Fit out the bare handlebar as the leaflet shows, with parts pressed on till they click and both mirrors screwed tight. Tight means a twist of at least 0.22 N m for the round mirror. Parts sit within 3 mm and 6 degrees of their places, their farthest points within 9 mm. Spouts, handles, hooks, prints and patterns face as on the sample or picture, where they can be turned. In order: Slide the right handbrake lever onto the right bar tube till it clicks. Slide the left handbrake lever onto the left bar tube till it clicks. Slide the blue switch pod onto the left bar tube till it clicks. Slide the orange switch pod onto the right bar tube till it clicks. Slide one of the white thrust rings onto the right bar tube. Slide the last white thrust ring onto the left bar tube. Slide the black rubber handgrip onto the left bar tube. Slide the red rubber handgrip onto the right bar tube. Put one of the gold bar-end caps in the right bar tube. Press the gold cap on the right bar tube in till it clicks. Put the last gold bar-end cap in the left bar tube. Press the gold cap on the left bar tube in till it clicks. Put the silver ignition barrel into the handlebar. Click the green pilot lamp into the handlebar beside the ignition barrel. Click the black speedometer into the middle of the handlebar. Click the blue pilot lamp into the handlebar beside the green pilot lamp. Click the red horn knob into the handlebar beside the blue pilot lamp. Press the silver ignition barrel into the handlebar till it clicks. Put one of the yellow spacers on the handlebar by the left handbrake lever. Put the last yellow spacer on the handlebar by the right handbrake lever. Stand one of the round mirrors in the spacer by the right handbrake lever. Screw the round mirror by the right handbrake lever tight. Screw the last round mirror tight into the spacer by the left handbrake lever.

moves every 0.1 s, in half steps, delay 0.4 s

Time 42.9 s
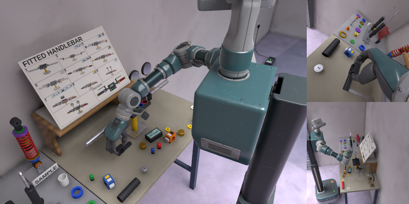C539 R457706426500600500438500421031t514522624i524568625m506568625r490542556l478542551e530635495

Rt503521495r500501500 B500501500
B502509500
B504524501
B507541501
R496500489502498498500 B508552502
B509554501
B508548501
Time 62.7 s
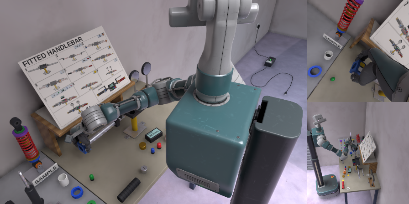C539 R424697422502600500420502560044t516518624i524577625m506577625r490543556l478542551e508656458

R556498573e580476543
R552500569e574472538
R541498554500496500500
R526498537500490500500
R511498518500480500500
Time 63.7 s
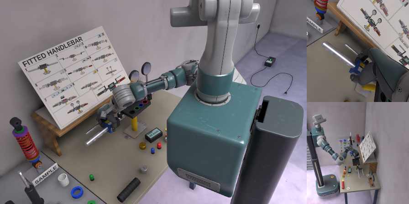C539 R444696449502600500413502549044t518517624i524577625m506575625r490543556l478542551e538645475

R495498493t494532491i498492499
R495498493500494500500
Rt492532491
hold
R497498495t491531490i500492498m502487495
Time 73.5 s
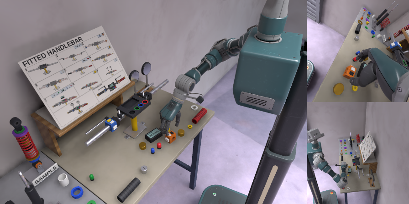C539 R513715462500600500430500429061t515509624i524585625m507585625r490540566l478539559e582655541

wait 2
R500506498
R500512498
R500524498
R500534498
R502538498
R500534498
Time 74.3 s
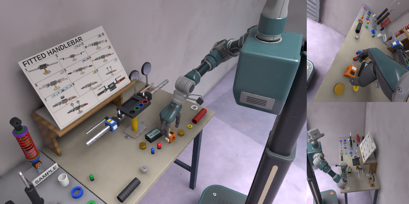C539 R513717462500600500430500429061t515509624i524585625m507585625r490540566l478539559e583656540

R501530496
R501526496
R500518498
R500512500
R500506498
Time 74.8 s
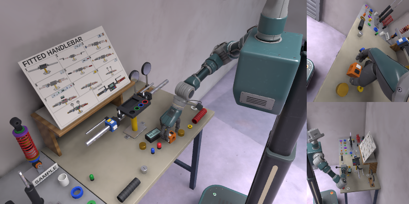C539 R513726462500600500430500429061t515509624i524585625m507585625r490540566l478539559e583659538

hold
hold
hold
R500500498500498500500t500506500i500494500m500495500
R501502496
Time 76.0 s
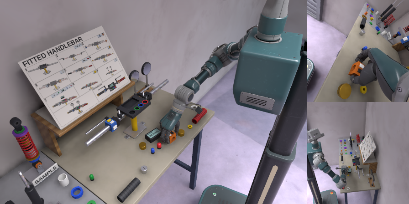C539 R513729462500600500430500428047t515515624i524576625m506578626r490540566l478539559e583660537

Rt501521496i499490498m500490497
Rr500500497l501501497
R500494498t501519496i499493499m500486496r500500497
R500484498r500500497l500500498
R500468498t500519496r500500497l500500498
R504456501
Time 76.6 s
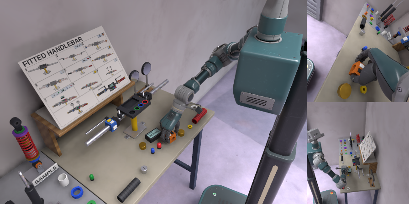C539 R513729462500600500430500428041t516518624i524572625m506578625r490540563l479539557e583660537

R512446510500494500500r500501497l500501498
R524444523502486500500
R545448543506472499500
R562454560508460499500r499501498l500501498
R578460575508452499500
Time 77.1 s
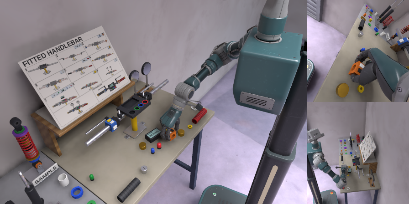C539 R514722463500600500430500428041t516518624i524571625m506577625r491540559l479540554e584656540

R584464585509448498500
R581468588509444498500r500502499
R571468590509442498500
R546472594505442497500
R517476599503442496500
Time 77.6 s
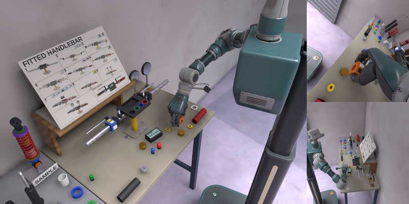C539 R528710477499600505455504411041t516518624i524571625m506577625r490542556l478541551e595638552

R485482605499440496500
R462484607497440493500e455490502
R450484609495440493500e435496498
R446484608497440493500e426498495
R448484608497440495500e421502490
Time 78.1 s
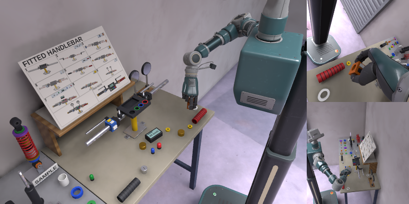C539 R540703502496600509504509400041t516518624i524571625m506577625r490543556l478541551e604627556

R448484608497442495500e417502485
R449486598497444495500e414500480
R450488584499450496500e415498476
R457490557499462496500t499519496e425496476
R466492530501474496500
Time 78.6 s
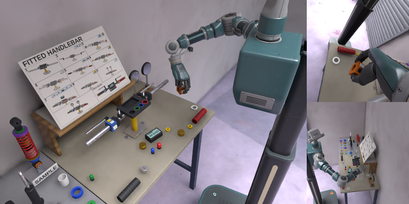C539 R528699530497600502553503416041t516518624i524571625m506577625r490543556l478541551e586626554

R478496508502486498500
R489498496502494500500
hold
R499500496
hold
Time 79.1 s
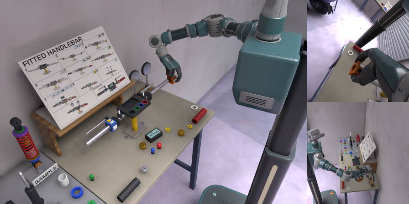C539 R517697546500600499579499438041t515518624i524571625m506577625r490543556l478541551e571626550

hold
R499498496500498500500t501523495i499493499m499484496
R497498493500496500500t501529492i499490498m499481495
R492498486500494500500t502530492i499489498
R489498482t502532491i499488497m500480494
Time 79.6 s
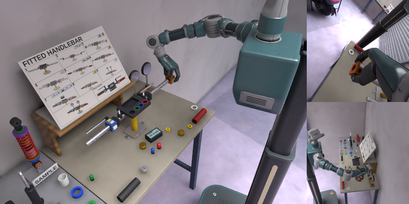C539 R516697545500600499579500439041t515518624i524571625m506578625r490543556l478541551e570626549

R483496472
R474498463
R463498444
R453498432
R447498423e445506466
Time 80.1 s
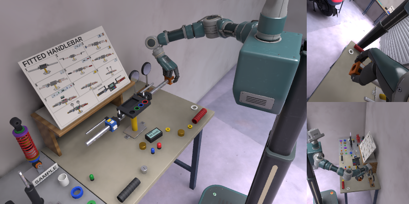C539 R514697543500600499581499442040t515519624i524570625m506577626r490543556l478541551e567626548

R445500421e442504461
R447498423
R451498426500498502500
R461500438500496502500
R474500453500492500500
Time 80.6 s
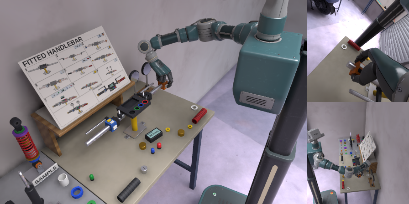C539 R501697526500600499581499442040t514519624i524570625m506577626r490543556l478541551e556628541

R488498475500482500500
R498498489500472500500
R504498499500466500500
R506498501500466500500
R508498503500472500500
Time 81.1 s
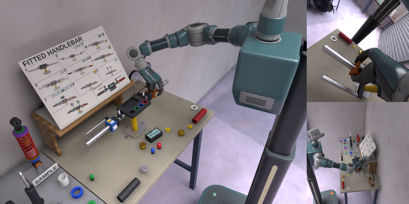C539 R492697513500600499584499445040t515518624i524570625m506577626r490543556l478541551e546629532

R507498505500480500500t495533490m501483494e492490497
hold
Rt492533490i499491498
hold
Rt491532490i499494499m502482494
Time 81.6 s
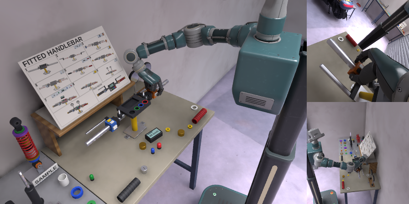C539 R492697513500600499595500468038t521518624i524569625m504574625r490543556l478541551e543628530

hold
R503498496t490532490m503482494
R498498489500496498500
R493498482498496498500t489531490
R487498473
R483498462496494501500
R480496456495492503500t487530490i498493498m502480493
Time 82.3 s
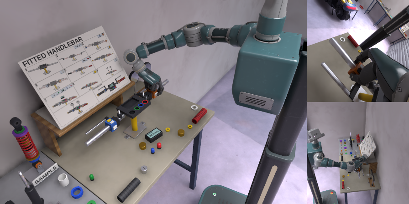C539 R492697513500600499595500469037t520519624i524567625m504575626r490543556l478541551e543628530

R481496458495492503500t497530491i497490497m501482494
R482496456495492503500
R484496456
R487496461
R492496468
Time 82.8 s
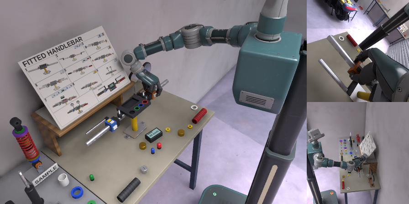C539 R489696511500600498595499470037t523522624i526569625m506577626r490543556l478541551e540628526

R496498475495500503500
R504498489498502502500
R510500500500504500500
R513500504
R513500504500502500500
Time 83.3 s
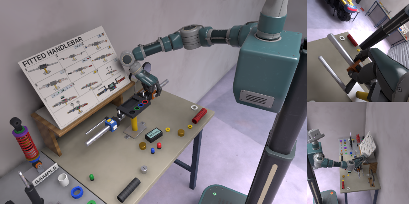C539 R489696510501600498596499472036t529524624i528572625m506578626r490543556l478541551e539629525

R512500502498502500500t493527491
hold
Rt495529491i498491498m501483495
hold
Rt497522494i498494498m501487496
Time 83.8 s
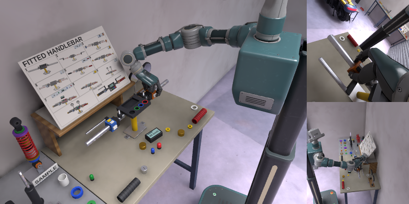C539 R490696511501600499596499471036t525522624i525569625m505577626r490543556l478541551e541629527

R506500499t499508499i499498500m501496499
R504500499t500499500i500501500m501500500
R501500496i500502500m501502500
R498498498500502500500t501499500i500502500m501502500
R500490500t501499500i500503500m500502500
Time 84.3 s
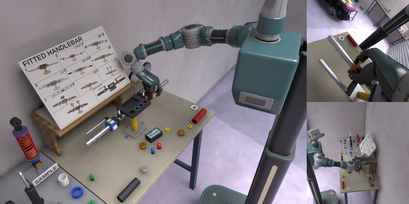C539 R490696511501600498595499470037t524520624i524568625m503576626r490543556l478541551e541629528

R503478505500500500500t499495500i500508500m500505500r500499501l500499501e501484506
R506458513t495492500i500513500m501510499r500499502l501498503e502468513
R507446520t493493500i499510500m502507499r500498506l501498505e503454517
R507452518t493496500m502501500r500499504e503460515
R504468511500498500500m501497500r500499506
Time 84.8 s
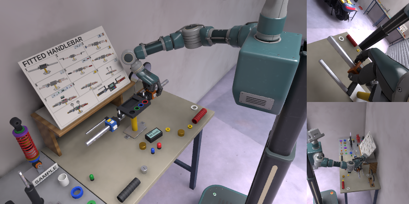C539 R490694512501600498595499470048t524515624i525575625m504582626r490543556l478541552e541628528

R504484503t497500500m500496500r500499505l500500502
Rm500498500r500499503
Rr500500502l500500502
hold
Ri500501501l500500502
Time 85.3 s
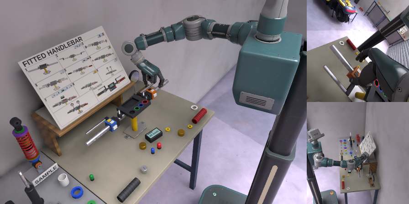C539 R491685516501600498596499471059t516510624i524583625m506584625r490540564l479539557e542620532

Rt500498500i499504501m500495498
Rt500491501i497511501m499482489
Rt500483500i494517499m499464470
Rt500482499i494517498m500470461
Rt500487498i495511498m501483464
Rm501495480
hold
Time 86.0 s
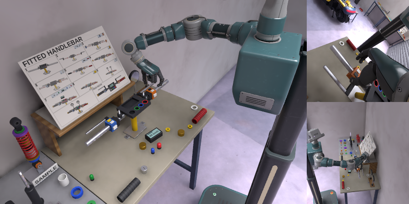C539 R491685516501600498596499471061t515504625i522591626m505569617r490540566l478539560e542620532

Rm500499497
Rm500500499
R507498497502498500500t500510501i500495501
R515498497504494503500t500516501i500489501
R531498496507484505500t500515499i500488501e516476521
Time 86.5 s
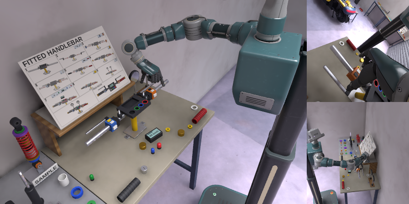C539 R491685516501600498596499471071t515488623i516604624m506543575r490540566l478539560e542620532

R554498492511472506500t500511493i500492498e529466532
R577498490515460509500t500512485i499491489e545470543
R592502488517452509500t500509485i500489483e551476544
R598502489518448511500t500505497i500496496m500500499
R600500488518446511500t500507500i501491496m500500497r500500498l501500498e548468535
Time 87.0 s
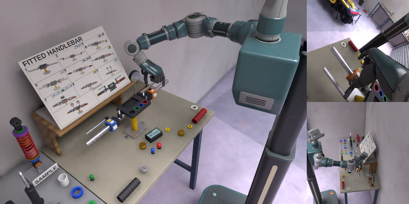C539 R497685515498600502598503481046t515506622i516590626m506544574r490540566l478539560e546616536

R599506492520446512500t500501497i500498494m501500500r500499500l501500500e544466528
R594518495521446510500t500504497i501496497m500500499r500500499l500500499e536476523
R586536499521446510500t500509497i501493499m500500497r500500498l500501498e527500517
R572558507521448510500t500499499i500501499m500500501r500500501l500500501
R560580515521448510500t500501499i500498497m500500501r499500500l501500500
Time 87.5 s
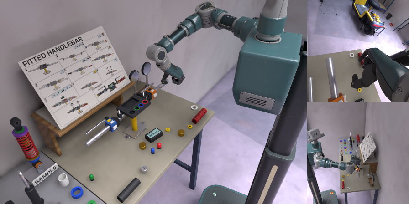C539 R521686514483597515595512528026t516518610i516575611m506544573r490540565l479539559e560608546

R551598522521446508500t500493499i499506497m500500503r500500502l500500502e517560507
R547606523521446510500l500500501
R546608525521446510500r500500501
R542600524519450510500e527572499
R537590521517456509500e546578502
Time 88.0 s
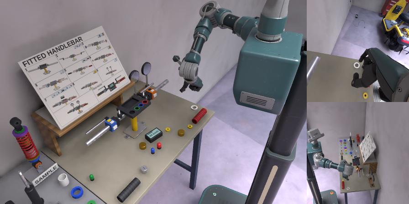C539 R538702517466592520570510570024t516520607i516574608m506544573r490540565l479539559e565615548

R529570518515466509500e548566503
R520546512511476506500e536544501
R509522506506486503500e524520502
R504508501
hold
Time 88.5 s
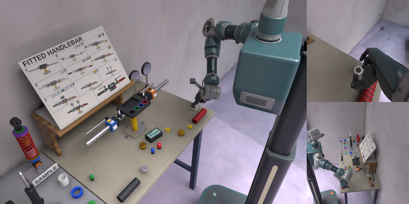C539 R548726523452586517536502593030t516516607i516578607m506544574r490540566l479539560e572633548

R500500498
hold
R498504498
R498510498e508510499
R496520499e516518499
R494528501e523528496
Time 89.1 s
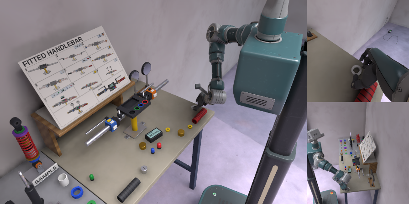C539 R549729524450585516530500595030t516516607i516578607m506544574r490540566l479539560e575636548

R494530501e523528496
R496522499e521522498
R498510500e514512499
hold
R500502498
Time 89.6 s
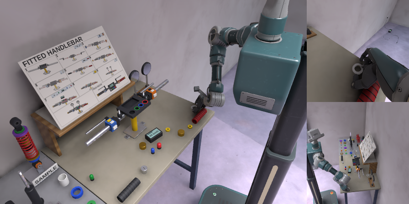C539 R548735524450585516530500595030t516516607i516578607m506544574r490540566l479539560e578641547

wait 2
Rt501505500i501495501
hold
R500502498i500495500
Rt500503500i500495500
Ri500495500
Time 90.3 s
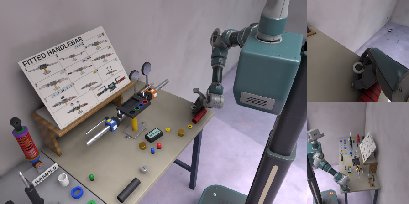C539 R547736524450585515530500595030t516516607i516578607m506544574r490540566l479539560e580642547

Ri501495500
Rt499502500i500500501
Rt499500499i500499499m500500499r500500499
Rt499501499i500498499m500500497r500500497l500500497
Rl501500497
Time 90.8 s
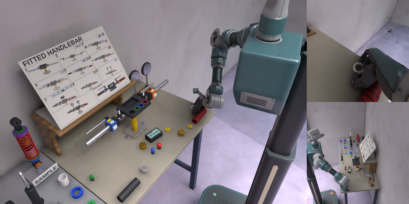C539 R547736524450585516530500595020t517521607i517570608m506544574r490540566l479539560e580643547

Rt500502500i501496500m500500497r500500497
Rt500502500m500500497r500500497l501501498
Rm500500497
Rt499502499i500496499m500500497r500501498l500501498
Rr500501498
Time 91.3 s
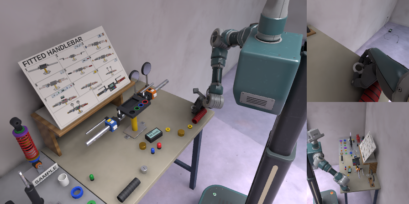C539 R547736524450585516530500595019t517522606i517569607m506544571r490540563l479539557e580643547

R500498498
R503494496
R503486496r500501499
R502476498i501497499r500501500
R500466502495500505500
R495460507488498512500e544462526
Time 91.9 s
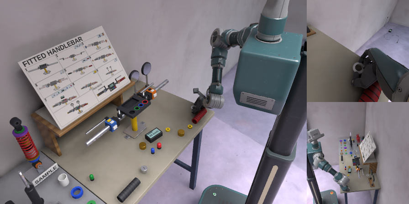C539 R548736524450585516530500595018t517523607i517568608m506544567r490541560l479541554e580642547

R485458514478498520500m500500501e577454532
R474460522468496529500e602448533
R465460526461496536500e619444528
R460460527458494539500e617450515
R460460529458494539500e602452507
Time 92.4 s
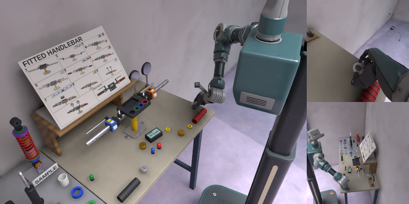C539 R546728525444582508529510595018t517523606i518569608m506544567r490542560l479541554e589635552

R458462529456494539500e585456501
R456462531456494541500t500501499i500496498
R458462529456494541500m500500499
R460464527458494539500
R463468526459494535500t500502500
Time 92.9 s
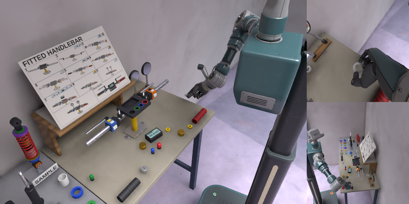C539 R535717532420557480515550585018t517523606i518569608m506544568r490542560l479541554e614623556

R465472522462494532500m500500499r500500499l500500499
R468476519466496528500
R473478515471498525500
R473478513473498524500t500501499i500497499
R467476512471496525500m500500501r500500501l500500501
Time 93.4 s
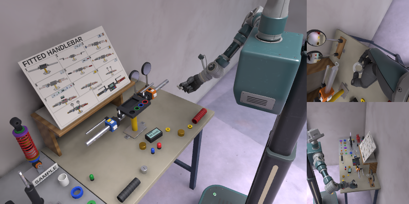C539 R524707539409517462489578562018t517523607i517569608m506544567r490542559l479541554e624621554

R460474509468496529500
R462476499471496525500
R469482490478496518500
R480488488488498510500
R488494488
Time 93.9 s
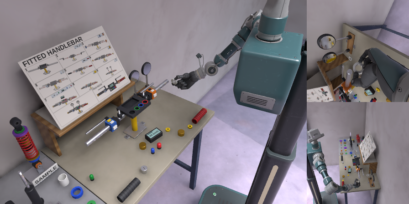C539 R516700543409486460469586540019t518523607i517569608m506544567r490541560l478541554e622626554

R496498491
hold
R499498496
hold
hold
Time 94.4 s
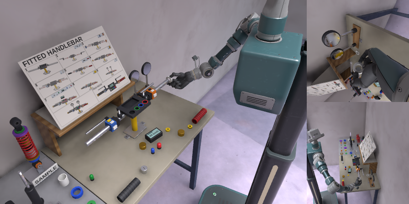C539 R511698542412474460461587531019t518523607i517569608m506544567r490541560l478541554e617629554

R499498494500500502500
R498500491498502502500
R492500488498502502500
R489500484
R486500477
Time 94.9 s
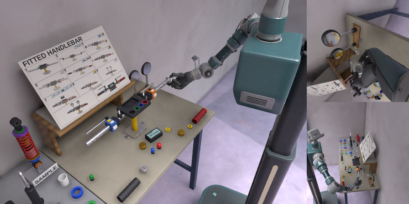C539 R511698541412474460461587531019t518523607i517569608m506544567r490541560l478541554e617629554

R483500470
R473498458
R463498448
R458500439
R455498435
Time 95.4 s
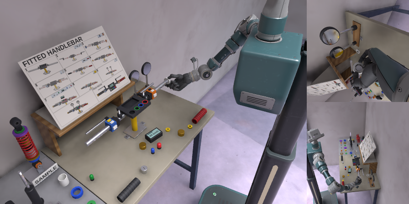C539 R508698537412473461460587530019t518523607i517569608m506544567r490541560l478541554e615631554

R455498435
R457498435
R465498447
R473498458
R482498474500500500500
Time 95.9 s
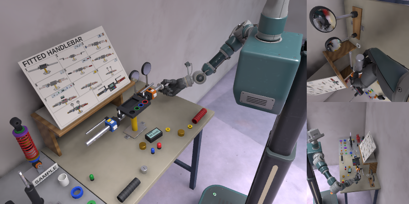C539 R497698523412473461460587530019t518523607i517569608m506544567r490541560l478541554e608639552

R489498482
hold
hold
hold
hold
